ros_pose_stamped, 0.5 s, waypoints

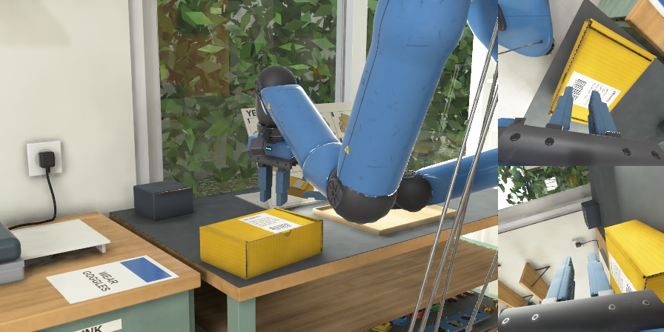R 354 -245 1000, 96 -25 -8, -6 9 -99, 24. L 397 -127 1002, 7 -15 -99, 98 -19 10, 26. Base. Camera 29 927 1283, 36 -91 -19, -93 -37 -1
right_pose: {position: {x: 0.3544, y: -0.2450, z: 1.0004}, orientation: {x: -0.429, y: 0.598, z: -0.521, w: 0.433}}
right_gripper: {position: 0.0238}
left_pose: {position: {x: 0.3967, y: -0.1274, z: 1.0019}, orientation: {x: 0.773, y: 0.629, z: -0.020, w: 0.082}}
left_gripper: {position: 0.0263}
base: {forward: 0.0000, left: 0.0000, turn_left: 0.000}

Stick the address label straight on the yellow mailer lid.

right_pose: {position: {x: 0.3537, y: -0.2436, z: 1.0004}, orientation: {x: -0.429, y: 0.598, z: -0.521, w: 0.432}}
right_gripper: {position: 0.0940}
left_pose: {position: {x: 0.4253, y: -0.0353, z: 1.0229}, orientation: {x: 0.523, y: 0.840, z: -0.036, w: 0.141}}
left_gripper: {position: 0.0940}
base: {forward: -0.0001, left: 0.0001, turn_left: 0.000}
